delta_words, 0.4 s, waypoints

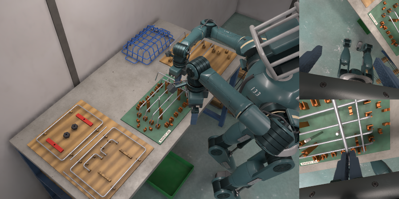R 115 1116 1054, -3 100 -2, 61 3 79, 5. L 135 861 676, 0 100 0, 3 0 100, 110. Base. Camera 1290, -2 77 64, 100 3 0

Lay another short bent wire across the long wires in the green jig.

R left 1 down 43 tipaway 0 close 5 L right 0 B500500500
